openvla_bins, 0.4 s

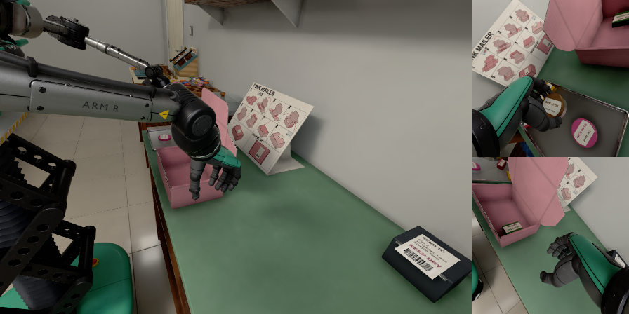R -65 66 468, -23 84 49, 55 -30 78, 43, tips 15 18 125, 21 76 125, 4 76 125, -12 77 122, -27 78 109. L -253 -160 964, -9 87 48, -98 -15 10, 52, tips 16 -13 124, 21 -80 125, 4 -79 126, -12 -73 121, -27 -75 109. Base. Camera 457, 9 -87 -49

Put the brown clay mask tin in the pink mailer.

128 128 128 128 128 128 115 128 128 128 128 128 128 128 128 128 128 128 128 128 128 128 135 155 64 131 94 111 97 128 128 128 128 128 128 128 128 128 128 128 128 128 128 128 128 128 128
